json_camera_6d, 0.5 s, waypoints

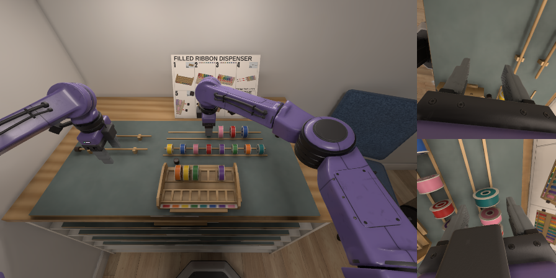R 1 -57 717, 0 45 89, 0 -89 45, 69. L -322 44 560, 0 66 75, 0 -75 66, 57. Base. Camera 593, 0 -66 -75
{"right": {"position": [0.001, -0.057, 0.717], "rotation": [-1.000, -0.001, 0.000, 0.001, -0.894, 0.449], "gripper": 0.069}, "left": {"position": [-0.322, 0.044, 0.560], "rotation": [-1.000, 0.003, 0.003, 0.000, -0.749, 0.663], "gripper": 0.057}, "base": [0.000, 0.000, 0.000]}

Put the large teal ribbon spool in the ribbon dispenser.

{"right": {"position": [0.002, -0.034, 0.763], "rotation": [-1.000, -0.002, -0.001, 0.001, -0.894, 0.448], "gripper": 0.069}, "left": {"position": [-0.322, 0.044, 0.559], "rotation": [-1.000, 0.003, 0.003, 0.000, -0.749, 0.663], "gripper": 0.057}, "base": [0.000, 0.000, 0.000]}
